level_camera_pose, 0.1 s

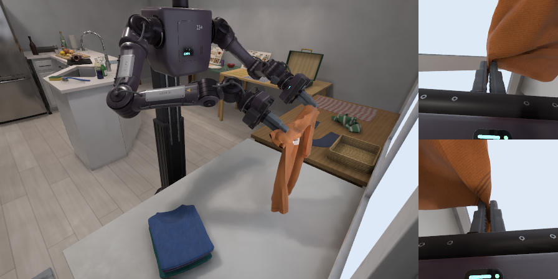R 228 283 542, 73 40 -55, 24 -91 -35, 6. L 384 265 701, 54 41 -73, -36 90 24, 4. Base. Camera 691, 1 51 86, 100 -2 0
R557571385573540445524409465006 L596566425554541427464590524004 B500500500

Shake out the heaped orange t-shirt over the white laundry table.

R557580385572544446526411463007 L596575424554544428462589526000
